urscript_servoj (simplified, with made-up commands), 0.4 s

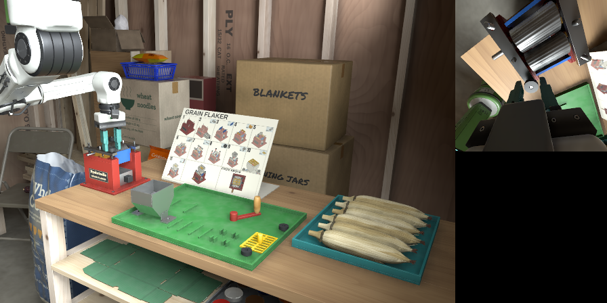R joints -83 67 85 91 -67 -95 -76, 732 271 164, 0 0 -100, 94 -35 0, 36. Torso joints 554. Base. Camera -237 -798 544, 82 50 -27, 52 -85 2
servoj([-1.4496, 1.1758, 1.4884, 1.5937, -1.1765, -1.6601, -1.3279])
rq_move(158)
set_torso([0.554])
set_base([0.000, 0.000, 0.0000])

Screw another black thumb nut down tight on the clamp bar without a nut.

servoj([-1.4455, 1.0873, 1.3922, 1.6034, -1.0839, -1.7492, -2.2009])
set_base([0.000, 0.000, 0.0001])
